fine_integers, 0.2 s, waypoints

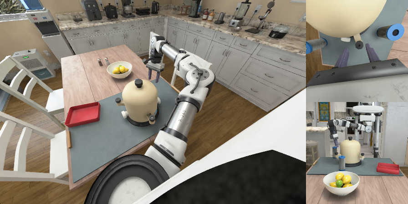R 759 -302 223, -9 18 -98, 90 44 0, 51. Base. Head -27 49. Camera 240 -35 654, 58 -30 -75, -45 -89 0
75907,-30215,22282,-15709,-25184,-1550,5139,0,0,0,-4707,8554

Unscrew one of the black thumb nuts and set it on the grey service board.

76479,-30186,19181,-16028,-24980,-1712,5139,0,-5,-1,-4692,8551
